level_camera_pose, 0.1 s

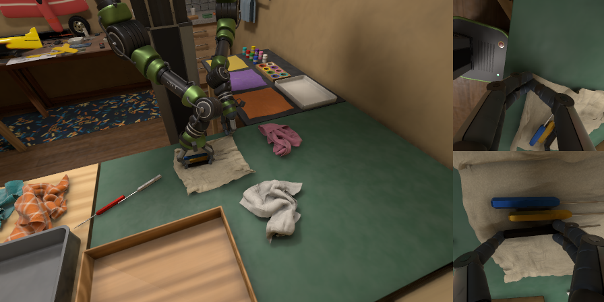R -134 580 534, 2 100 0, 95 -2 32, 76, tips 0 -46 145, 12 47 147, -12 47 146. L -8 575 707, 3 100 -9, 48 -9 -87, 0, tips 0 5 146, 12 -2 147, -12 -3 147. Base. Camera 600, -3 70 72, 100 4 0
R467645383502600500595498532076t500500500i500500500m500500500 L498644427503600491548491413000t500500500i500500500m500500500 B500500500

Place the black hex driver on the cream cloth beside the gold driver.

R466645385501600500595499532062t500510499i500491500m500490500 Lt500472482i500522487m500523487
